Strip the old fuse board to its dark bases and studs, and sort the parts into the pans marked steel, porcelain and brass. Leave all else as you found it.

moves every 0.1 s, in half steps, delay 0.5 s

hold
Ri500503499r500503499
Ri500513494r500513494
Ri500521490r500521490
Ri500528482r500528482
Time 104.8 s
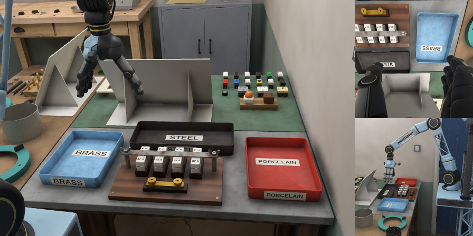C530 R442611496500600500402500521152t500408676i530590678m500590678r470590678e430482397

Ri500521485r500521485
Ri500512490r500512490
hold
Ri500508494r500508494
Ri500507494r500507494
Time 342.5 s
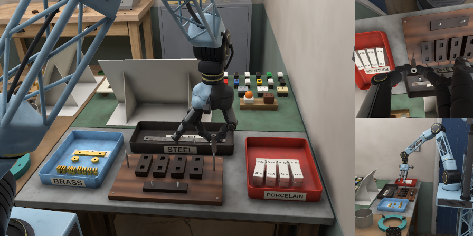C530 R519638466500600500405500531007t500483675i530607671m500514677r470606671e480500380

R509560532r500496502
R502538506r500496502
R500516500
hold
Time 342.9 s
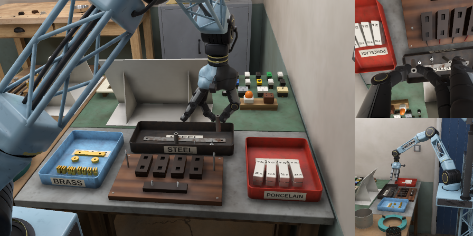C530 R525639493499600499405499531007t500483675i530603673m500514677r470601674e489514398

hold
hold
R500524498
R500548498
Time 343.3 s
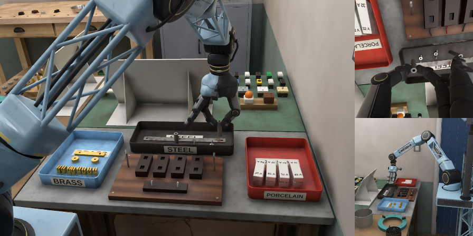C530 R526648497500600500405500531007t500483675i530603673m500514677r470597676e492520403

R500558498
R498548498
R498530498
R500520498
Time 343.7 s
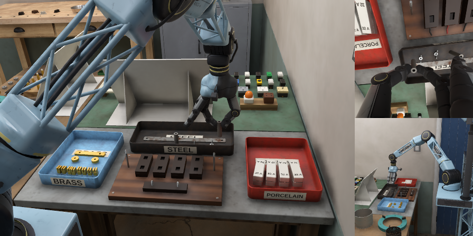C530 R526649497500600500405500531007t500483675i530603673m500514677r470596676e492520404

hold
hold
hold
R498498500500502500500
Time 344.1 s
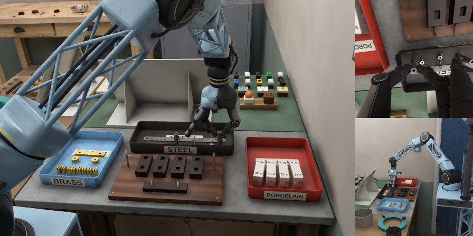C530 R526658497500600500405500531007t500483675i530603673m500514677r470596676e494524406

hold
R500500500
R500500500t500509496i500503498m500486494
R500498500t500499500i500501500m500499500
Rm500501500
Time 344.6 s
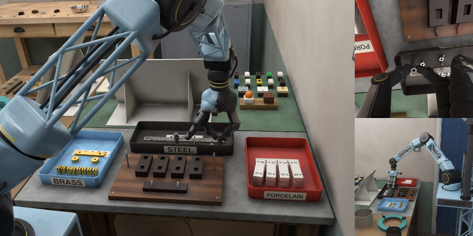C530 R526660496500600500405500531007t500483675i530603673m500514677r470596676e494525406

hold
Rt500499500
Rm500501500r500502499
R500484500t500495500i500503499m500505500r500505497
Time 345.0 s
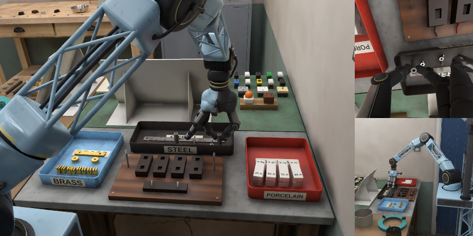C530 R526660496500600500405500532008t500483675i530603674m500514677r470596676e494525406

R500458500t500490500i500512492m500510500r500516491
R500422496t500488500i500512492m500512500r500518489e485466472
R498394488t500487500i500508494m500513500r500518488
R495388464t500489500i500510492m500511500r500514489
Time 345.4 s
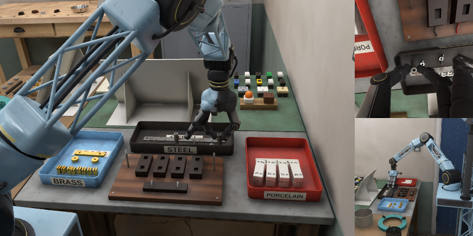C530 R526660496500600500405500532012t500481676i530603673m500516678r470596676e494525406

R489402430i500509492r500510492
R484424402i500510492r500507494
R484440386i500505496m500502500
R484454396i500505496
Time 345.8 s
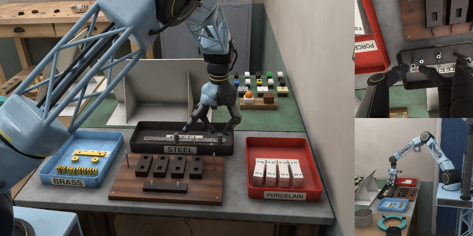C530 R526649496500600500405500532031t500472676i530613667m500526678r470611668e491518402

R486466420i500504496
R491482452i500503497
R496494478i500503497
Ri500505496
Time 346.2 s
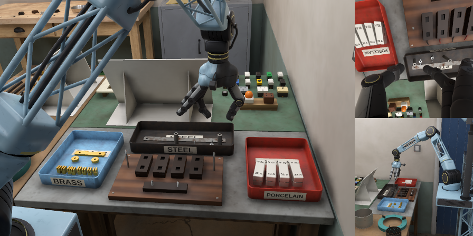C530 R524631481501600501405501532048t500463676i530619662m500535678r470623658e482503386

R502500500
Ri500503497
hold
hold
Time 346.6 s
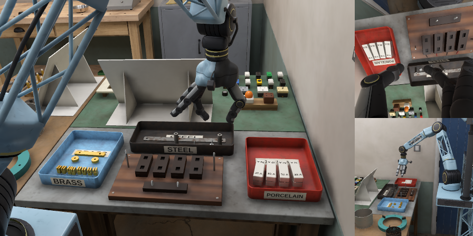C530 R522625467500600501405500532049t500463676i530621660m500535678r470624657e476496378

hold
hold
hold
hold
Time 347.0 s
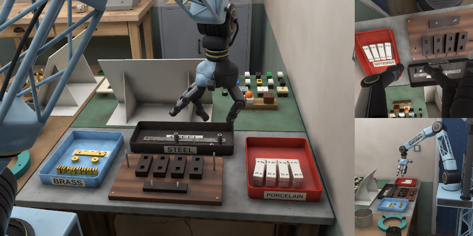C530 R522625467500600500405500532049t500463676i530625657m500535678r470624657e476496378

hold
hold
hold
hold
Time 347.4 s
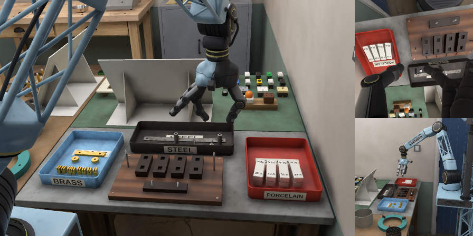C530 R522625467500600500405500532049t500463676i530625656m500535678r470624657e476496378

hold
hold
hold
hold
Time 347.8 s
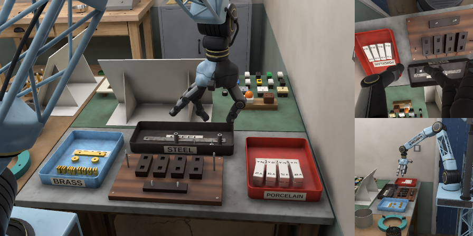C530 R522625467500600500405500532049t500463676i530625656m500535678r470624657e476496378

done
